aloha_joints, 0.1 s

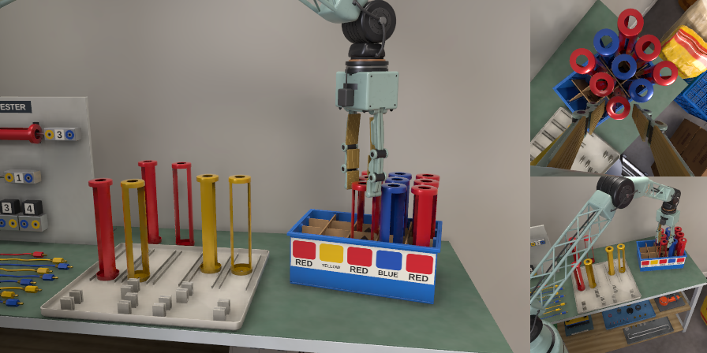R joints 3 56 64 0 60 -3, 1020 -60 1057, 0 0 -100, 0 -100 0, 69. Torso joints 239. Base. Camera 374 -948 1311, 41 89 -22, 91 -42 -1
[0.060, 0.977, 1.123, -0.001, 1.043, -0.060, 0.39, 0.239, 0.000, 0.000, 0.000]

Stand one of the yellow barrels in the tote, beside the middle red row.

[0.060, 0.966, 1.116, -0.001, 1.061, -0.060, 0.39, 0.239, 0.000, 0.000, 0.000]
